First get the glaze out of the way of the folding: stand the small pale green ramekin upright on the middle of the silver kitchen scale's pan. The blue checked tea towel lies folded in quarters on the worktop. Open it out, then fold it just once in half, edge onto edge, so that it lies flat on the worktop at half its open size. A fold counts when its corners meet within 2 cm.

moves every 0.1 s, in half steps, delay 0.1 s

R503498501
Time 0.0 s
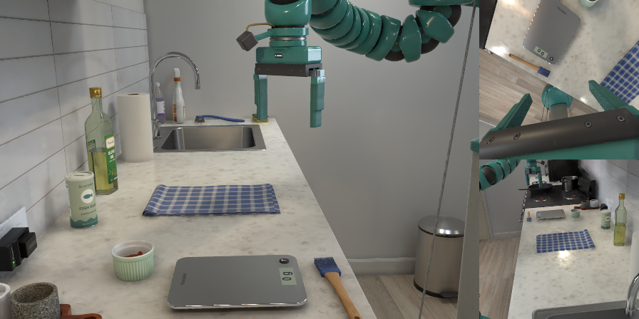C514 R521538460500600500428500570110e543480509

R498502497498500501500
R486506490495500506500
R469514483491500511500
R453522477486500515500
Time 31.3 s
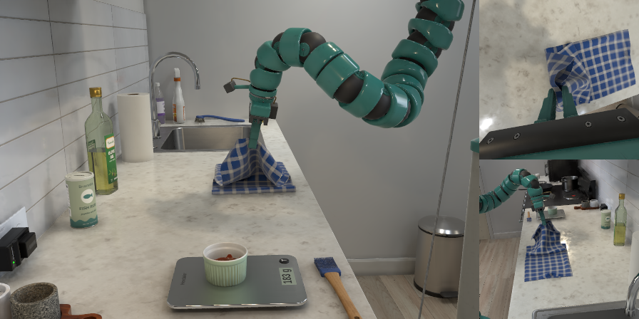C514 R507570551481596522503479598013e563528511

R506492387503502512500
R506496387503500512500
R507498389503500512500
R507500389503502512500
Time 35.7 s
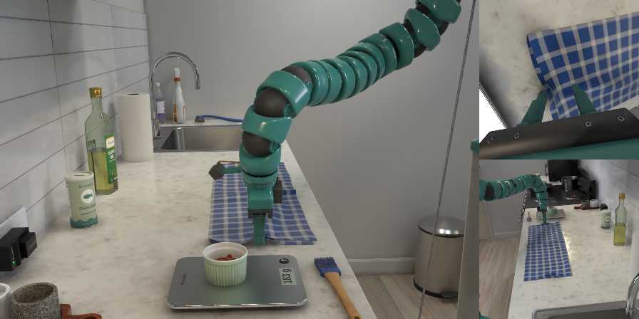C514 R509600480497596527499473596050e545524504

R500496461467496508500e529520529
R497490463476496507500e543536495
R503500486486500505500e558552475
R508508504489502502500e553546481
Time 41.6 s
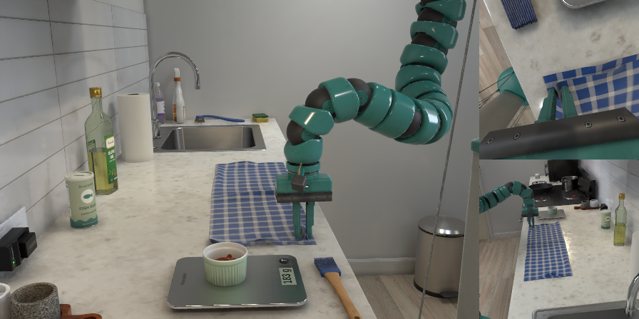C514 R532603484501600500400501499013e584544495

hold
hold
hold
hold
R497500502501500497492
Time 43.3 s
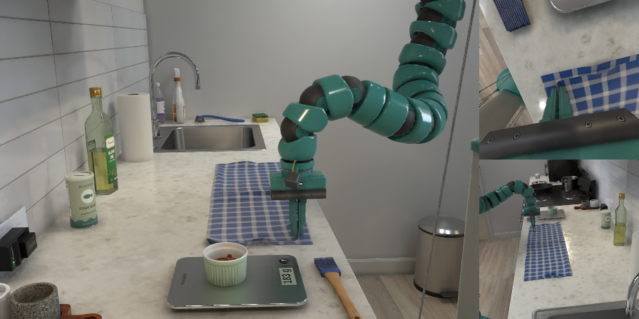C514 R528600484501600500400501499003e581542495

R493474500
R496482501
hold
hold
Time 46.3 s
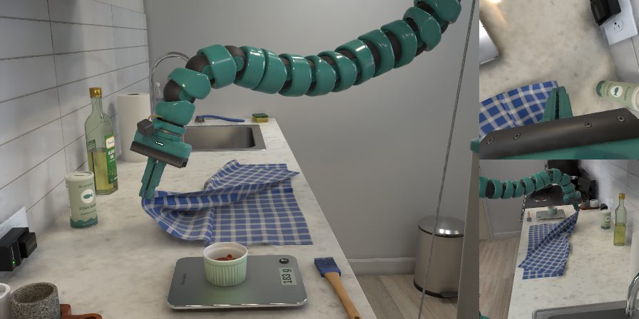C514 R447584484460590483409463519003e523524520

R448572499486500536500
R460560498488500535500
R474546498489500530500
R486534500491500523500
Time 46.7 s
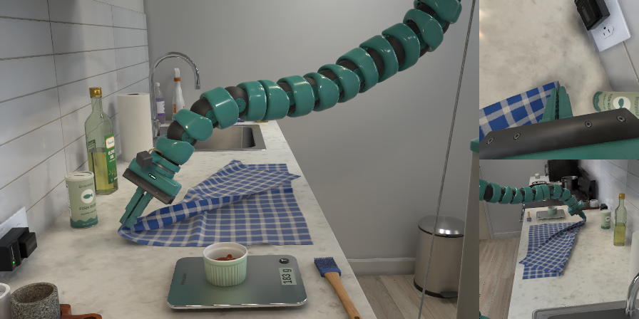C514 R438597484441577476419446524003e526538523

R494518499495500513500
hold
hold
hold
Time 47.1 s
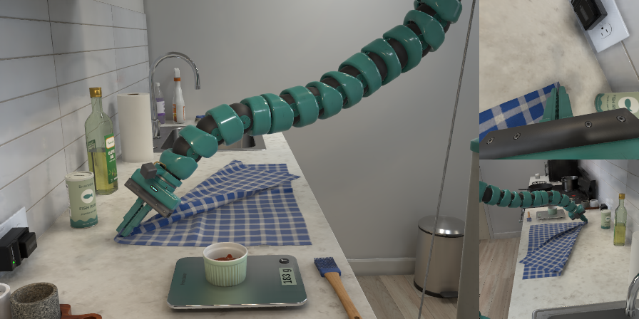C514 R437599484437573474422442525003e528542524

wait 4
R502496499
hold
hold
hold
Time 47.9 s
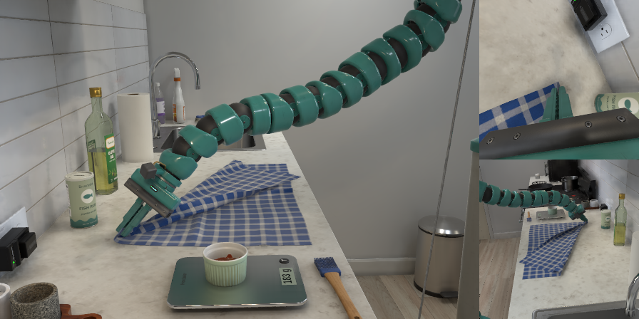C514 R436599484437573474422442525003e527541523

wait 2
R504494499501500502515
R504492499501500502533
R503490498
R502490499498500501537
R503492501
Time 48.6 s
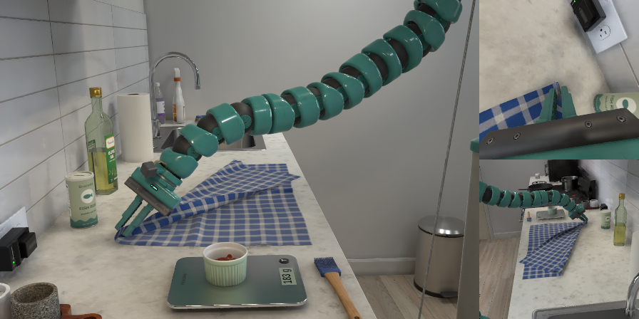C514 R436598483436573474423441525032e528542523

R501494502500500500500
R493498493
R483496485
R477476484e458426478
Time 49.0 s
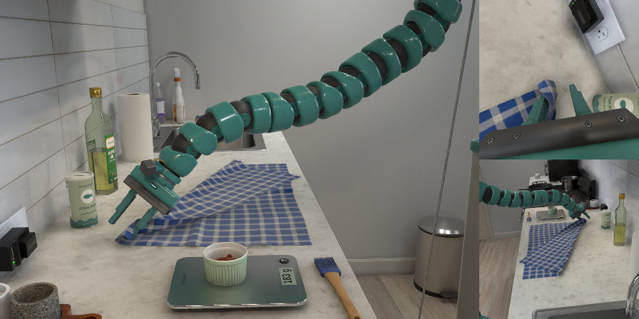C514 R435598482436573474423441525040e524536522

R480460489e467428476
R492458496502500499500e488466489
R507468507501502497500e504506507
R515476514501502497500e511522512
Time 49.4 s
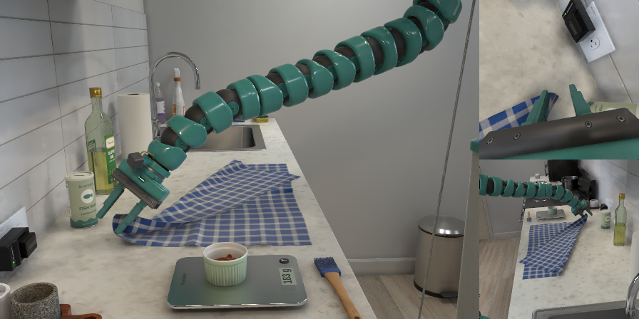C514 R431592481437573475422442524040e522532521

R515478514501500497500e507512510
R519480521502500496500
R532488534504502492500
R545500545505504489500
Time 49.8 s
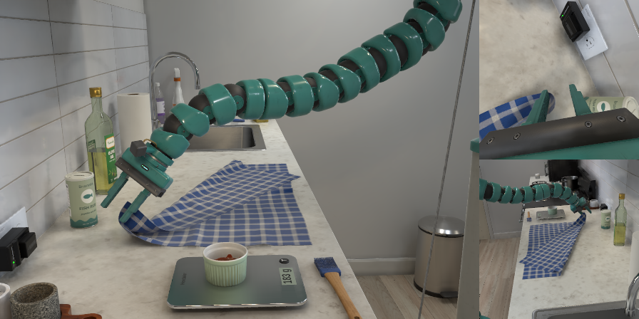C514 R435587484439575475421444525040e527537523

R550500548505504489500e531526520
R562502562505504487500e540524523
R572496577504506485500e548520521
R580500586508508483500
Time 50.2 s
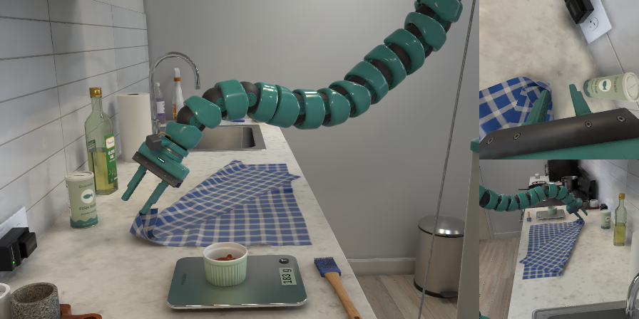C514 R446587496445581480417450525040e536543526

R580498586508508483500
R579498584509506482500
R580502586508506480500
R580500586508506480500
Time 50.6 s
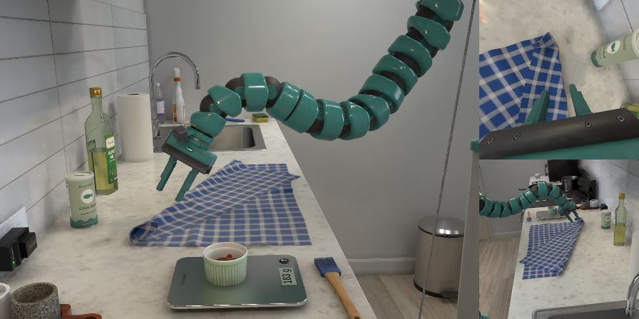C514 R462587513454588486413459527040e545548529

R583502586509506482500e528512517
R581502583509506482500e529502507
R582504585508506480500e528492498
R582506585506506481500e527486494
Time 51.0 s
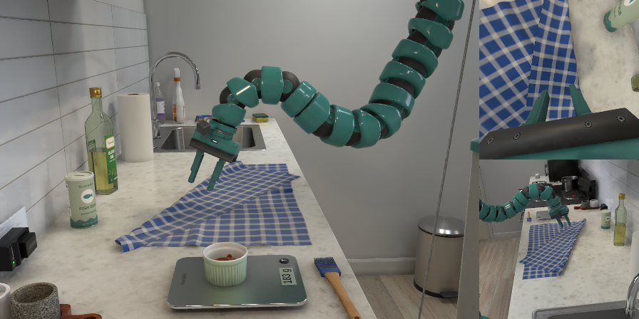C514 R479588531465593492410468529040e552549530

R582508585506504484500e528478488
R582508585504502485500e525472490
R583512584504500485500e519472496
R582512585504500485500e517474503
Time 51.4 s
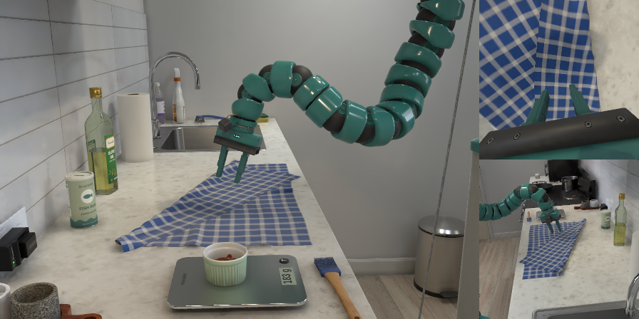C514 R495590548474597495408477530040e559545528

R580512586503500486500e512480514
R579514584503498486500e508484519
R580514586504500485500e503486522
R582514585504500485500e501488526
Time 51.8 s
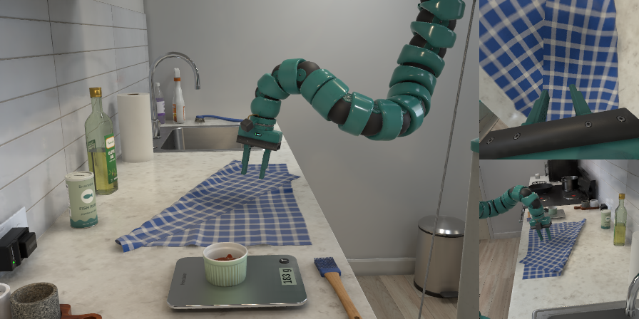C514 R511593565483598496406485529040e561541531

R582514585504500485500e499492530
R582514585503500486500e498492536
R579512584504500488500e495496539
R576510579504500488500e495502542
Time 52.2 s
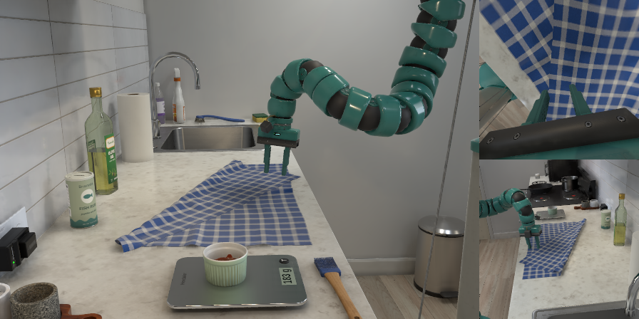C514 R528596582492600498405493530040e561539538

R567510570504498488500e492506542
R552508552503498491500e494506533
R534504532501500494500e495506525
R517500515e499506513
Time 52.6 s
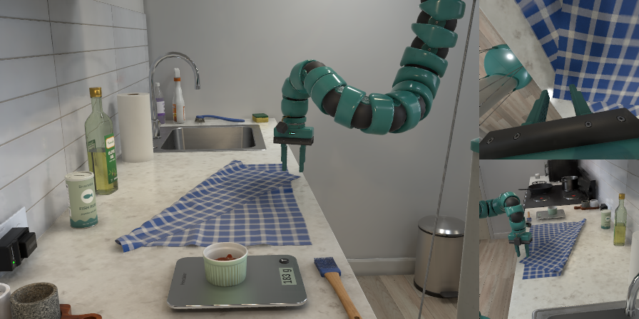C514 R540598594499600500404499529040e561540545

Re499500503
hold
hold
hold
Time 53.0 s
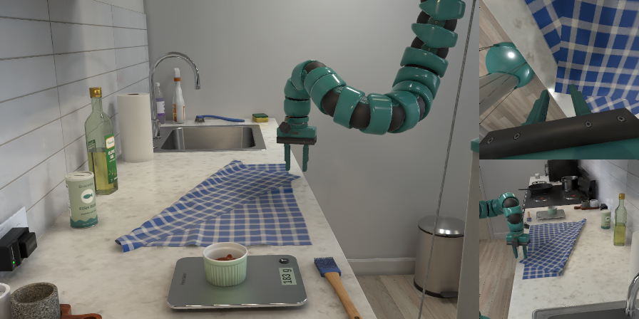C514 R541598595500600500404500529040e561540545

R504506502502500503500
R504512507503500508500e514516500
R506516505503500508500e518526502
R503518505502500506500e517524503
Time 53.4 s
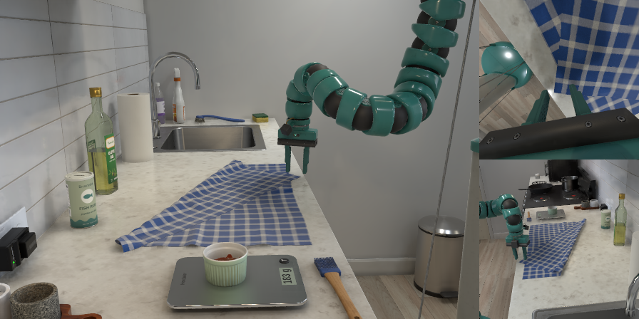C514 R541601596496600501404496529040e563543545

R501516502501500504500e511516502
R501514502
hold
hold
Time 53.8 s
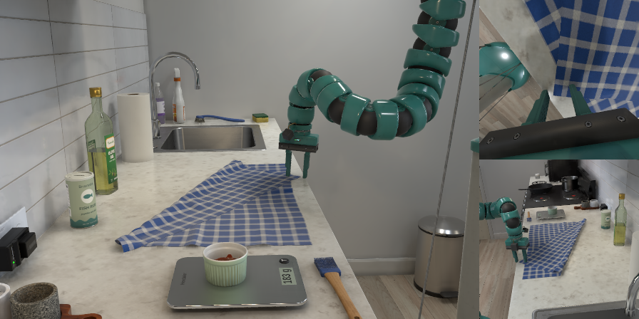C514 R541603596494600501404494529040e565545545

R501502502501500502494
R497502502501500502488
R495502503
R493502504500500500481
R492500503
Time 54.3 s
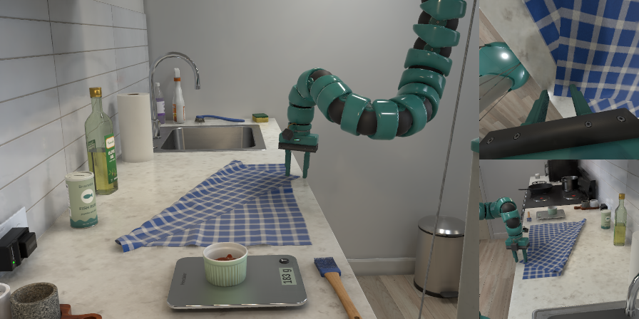C514 R540603597494600501404494529024e564545546

R494500502501500502491
R496500501
R496500501
hold
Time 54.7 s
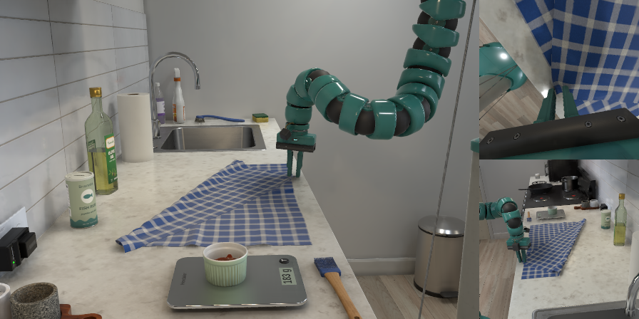C514 R539603597494600502404494529014e563545546

hold
hold
R498500501499500496493
R494498502498500494493
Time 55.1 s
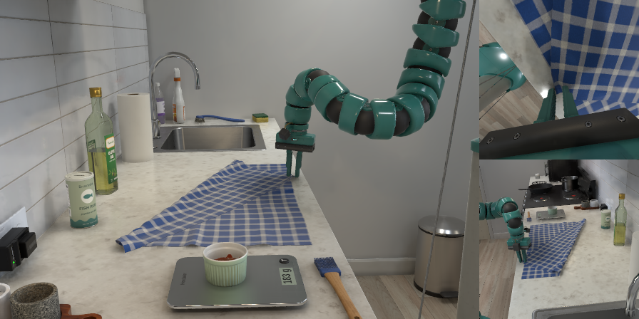C514 R538603597495600501404494529014e563545547

R492498503499500496493
R494498502500500500500
R498496501501500504500
R500496500502500506500
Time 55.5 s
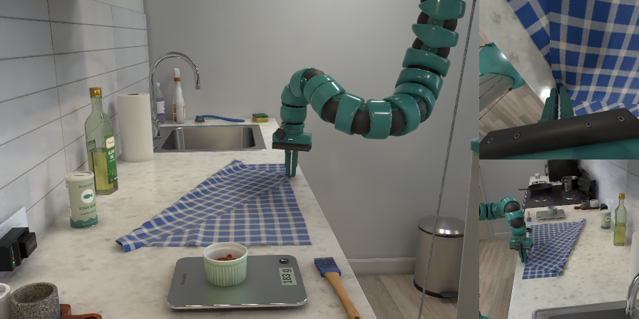C514 R537603598495600501404495529005e562545548

R500496500502500503495
hold
R503496501
R503492501
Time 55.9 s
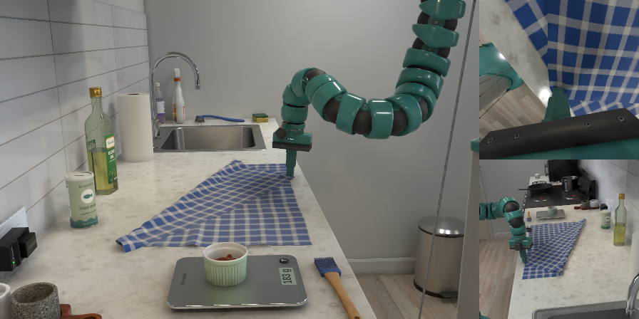C514 R536603598494600502404494529000e562545547

R500484500498500497500
R494476499498500494500e476484511
R492472498497500492500e472470509
R493474497497500492500e474468508
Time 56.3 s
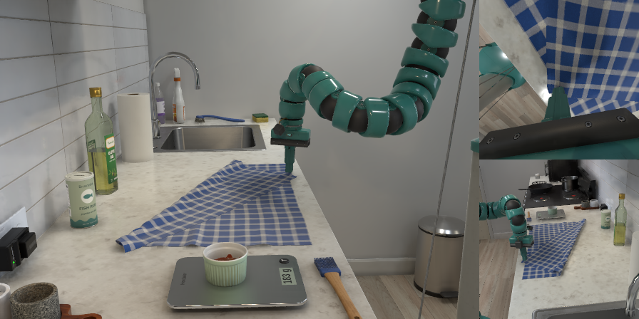C514 R535598598498600501404498529000e559542548

R499484498e485480506
hold
R503498501
R503498501500500500530
hold
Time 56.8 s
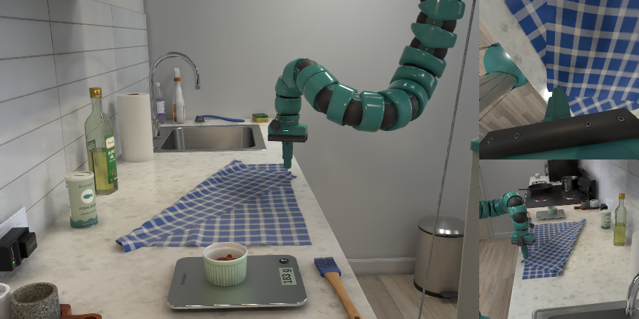C514 R535597598500600500404500529000e557539548

hold
hold
hold
hold
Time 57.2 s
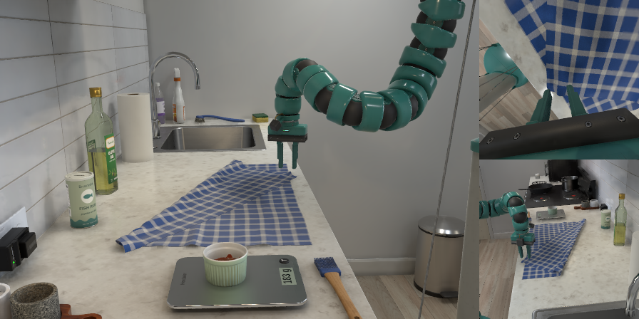C514 R535597598500600500404500529030e557539548

R502498499500500500511
R504502499500498500500
R508506502500494500512
R511508505500492500500
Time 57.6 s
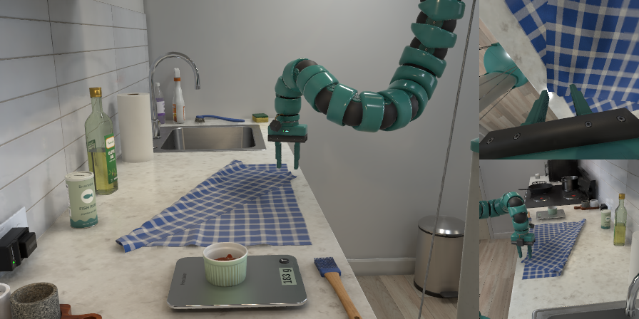C514 R535597598500600500404500527053e557540548

R509508503500492500500
R508504502
hold
hold
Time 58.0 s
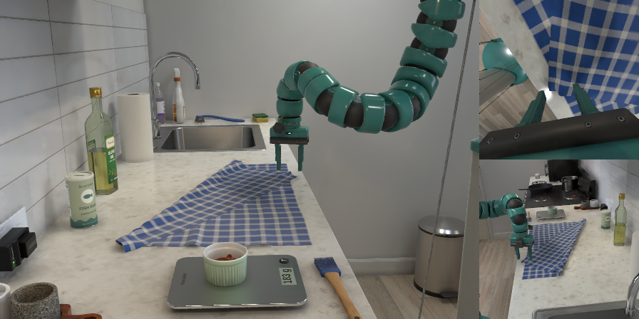C514 R536599598500600500403500524053e558541549

hold
R502508499
R502518499e505516504
R504522499e507526507
R504518499e507526507
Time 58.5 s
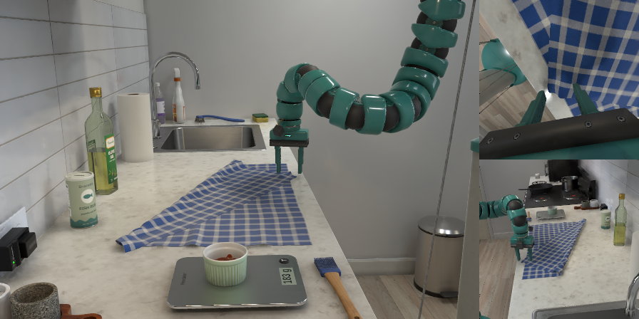C514 R536602598500600500403500524053e559543549

R502510499
hold
R503500501
hold
hold
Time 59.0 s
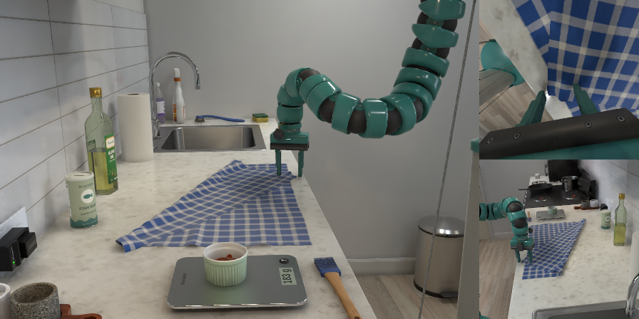C514 R536603598500600500403500524053e560545549

R498500501500500500491
R494500502500500500482
R489500502
R489500502500500500473
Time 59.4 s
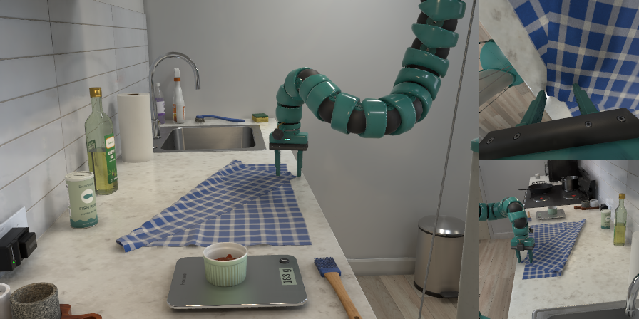C514 R535603599500600500403500524035e559545550

R492500503
R494500502499500498490
R492500503
R492500503500500500500
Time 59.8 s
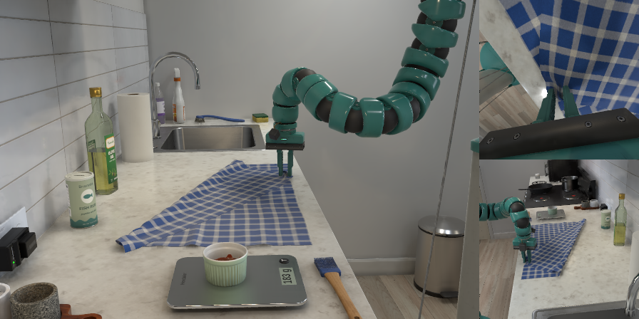C514 R532603599501600500403501524016e557545552

hold
hold
hold
R497500499498500497492
R494500502498500494492
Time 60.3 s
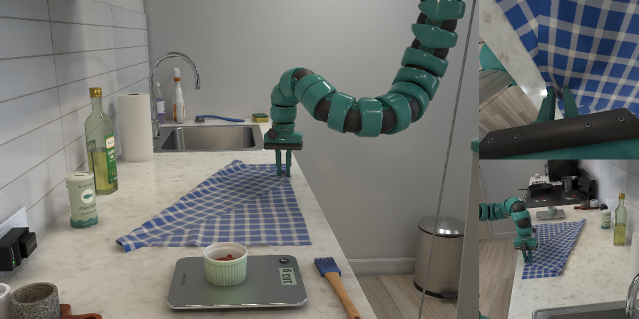C514 R532603599501600500403501524016e557545552

R492500503501500497492e488494511
R492500503501500502500
R497498502501500504500
R501498502501500504500
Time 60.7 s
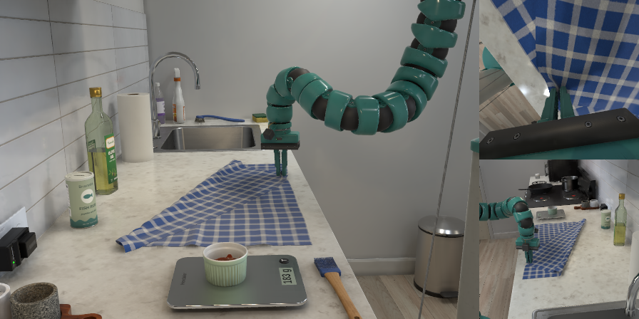C514 R530603600503600500403503524006e556544553

R503498501501500504500
R502496499499500503495
hold
R502494499
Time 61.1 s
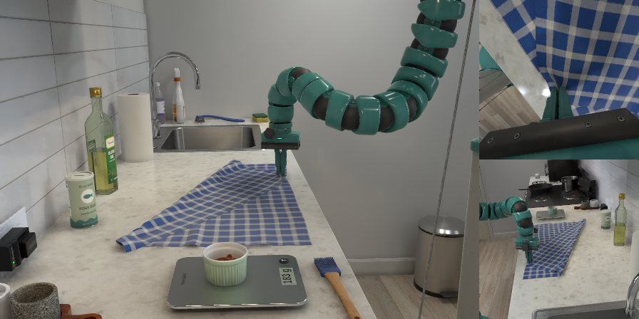C514 R530603600500600500403501523003e556544553

R499486498
R494476499
R490470500501500502500
R489470502
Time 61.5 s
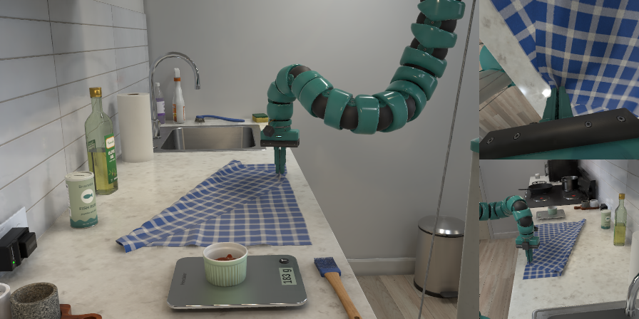C514 R529600600500600499403501523003e555542553

R494480502
hold
hold
hold
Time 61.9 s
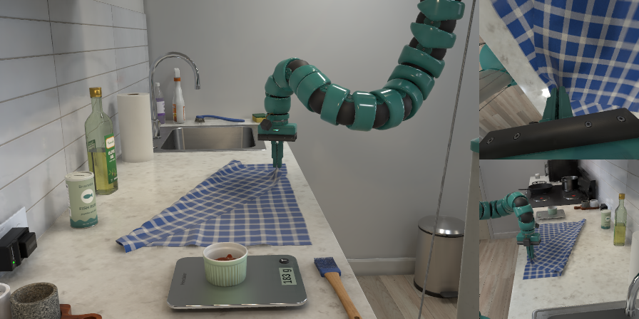C514 R527597600500600500403500524003e554540553

hold
R492492498502498506500
R479482495505498514500
R464468490507496524500e510496479
R455460487510496532500e514504474
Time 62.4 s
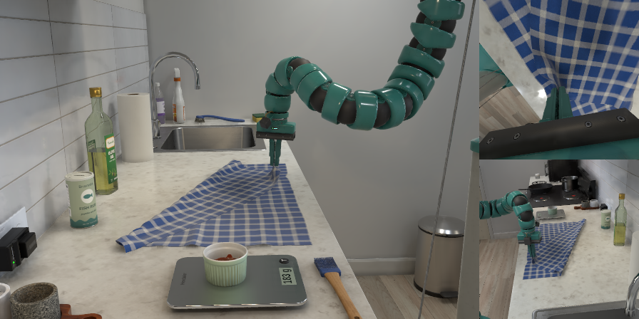C514 R523593599491600503403490522003e554538550

R447454490512494535500e516498470
R446454491512494535500e515494473
R443454495511494534500e510498483
R440454497509494528500e503502493
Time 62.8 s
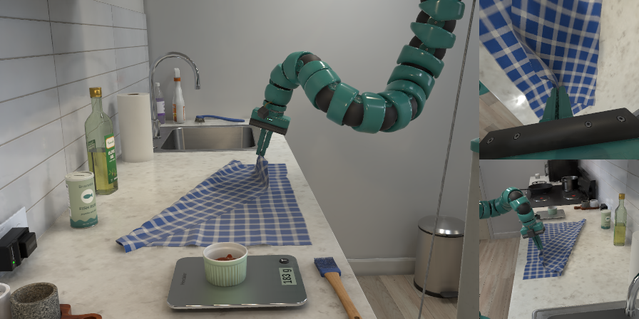C514 R511584598467594510407466516003e557538545

R431448501509494520500e483490504
R421442508507492514500e465474519
R411440515505490511500e454472536
R408442521505492511500e450480551
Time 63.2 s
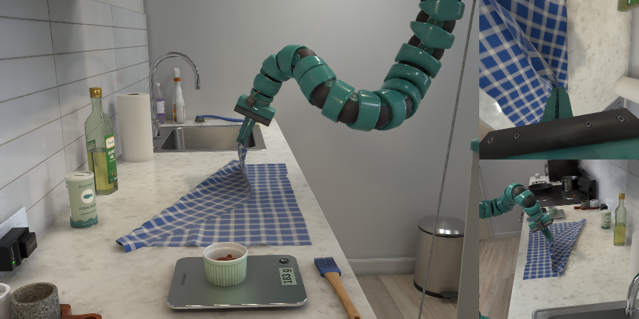C514 R494573599457589513411456509003e551534548

R406458525504492507500
R401472529504492502500
R405488531501490494500
R413504532498492487500
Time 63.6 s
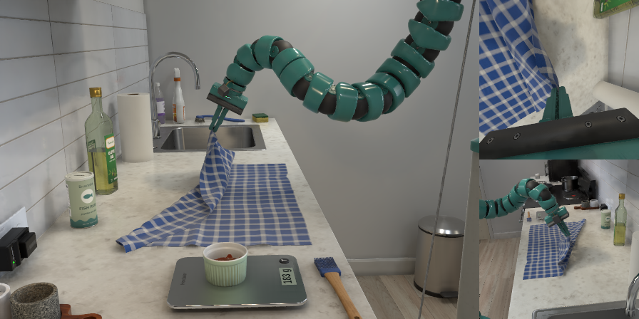C514 R474568605457589513410456502003e541531563

R425516532497494485500
R435522532497494485500e443494616
R441522531497494488500e443494601
R444518528498496489500e446478588
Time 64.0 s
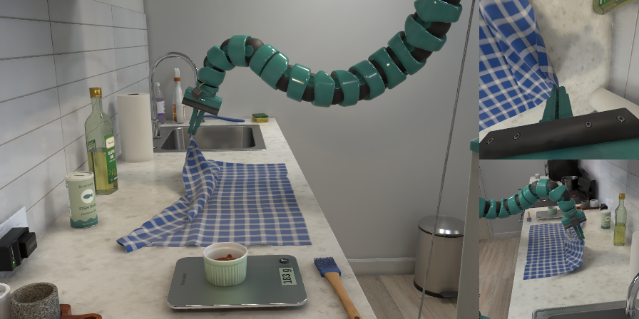C514 R459572610466594510406466499003e530528585

R458520531499498491500e456466571
R466520521500498493500e462460548
R466520518501498494500e461456539
R459530525504498509500e479488529
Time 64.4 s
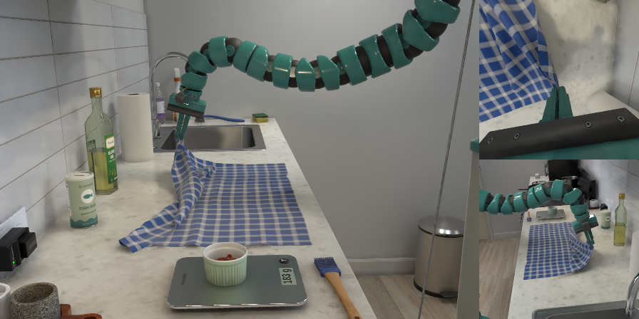C514 R450577616473596509404473497003e522520596

R452544535508500526500e500530517
R450560537511500534500e512560507
R453566537513500537500e518570505
R462562533513500537500
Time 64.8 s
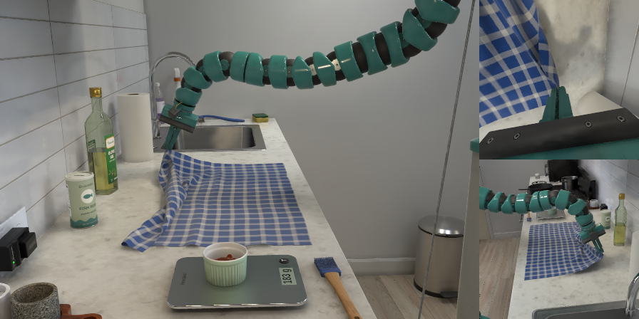C514 R439589623455588515411455495003e522528599

R473554528512500535500
R485544520511500527500
R493534512508500519500
R497516507505500511500
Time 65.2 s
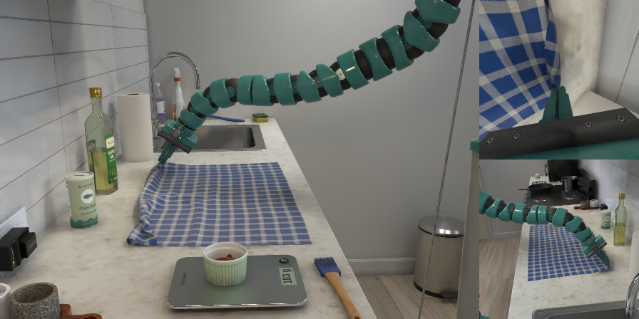C514 R434599627440577521421440491003e527540598

R499504503502500506500
R503498501
hold
hold
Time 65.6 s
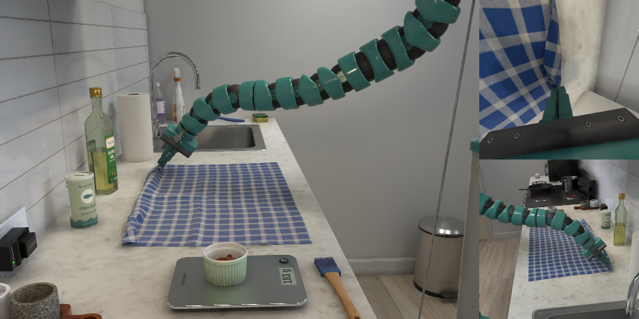C514 R434599628438575521422438491003e528541598

hold
hold
hold
hold
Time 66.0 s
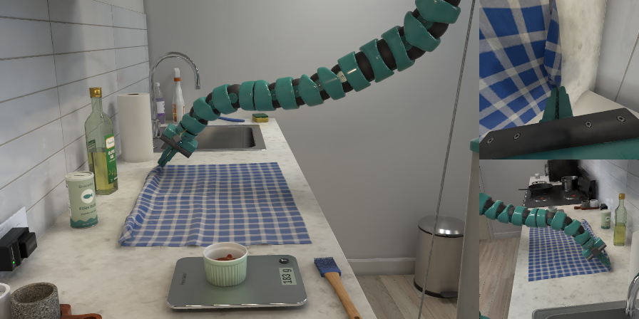C514 R434599628438575521422438491003e528541598

hold
hold
hold
hold
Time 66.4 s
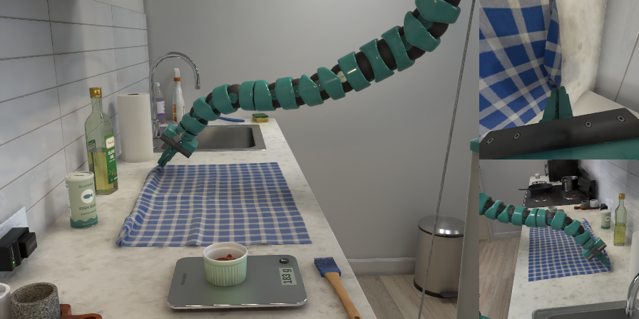C514 R434599628438575521422438491003e528541598

hold
hold
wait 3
R503496501
Re497506502
